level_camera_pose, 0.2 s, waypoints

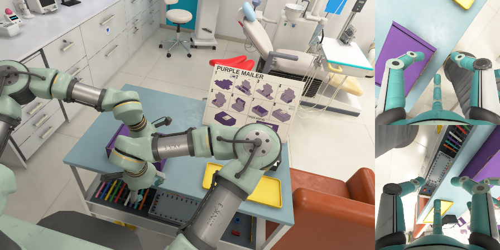R -79 657 398, 7 97 23, 29 -24 93, 60, tips 0 -38 146, 33 20 146, -33 19 146. L -64 652 535, 30 95 11, 73 -16 -67, 60, tips 0 38 147, 33 -19 147, -33 -19 147. Base. Camera 809, 6 69 72, 100 -9 0
R480664349507597523529476593060t500500500i500500500m500500500 L484663384530595511573484433060t500500500i500500500m500500500 B500500500

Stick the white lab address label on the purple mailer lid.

R491663351506597525538475589040t500512500i490494500m510495500 L484663384530595511573484433049t500495500i495503500m505503500
